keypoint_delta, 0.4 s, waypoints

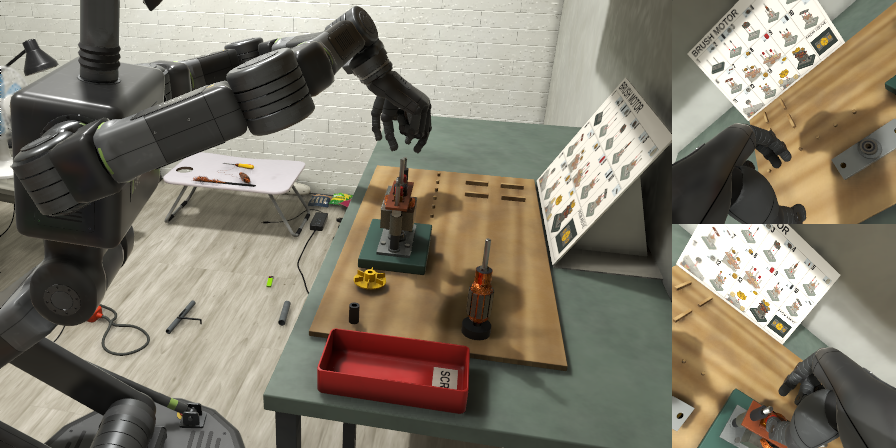R 135 398 1139, 0 100 0, 98 0 -20, 15, tips 15 26 124, 16 68 125, 6 43 74, -10 40 66, -21 39 59. L 137 466 1394, 1 100 0, -98 1 20, 51, tips 15 -14 125, 24 -79 125, 6 -80 125, -10 -40 66, -22 -39 59. Base. Camera 601, 1 44 90, 100 -2 0

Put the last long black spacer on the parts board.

R500548499504499500495499502t500501500i500500500m500501500r500500500l500500500 L500500500t500500500i500500500m500500500r500500500l501500499 B500500500
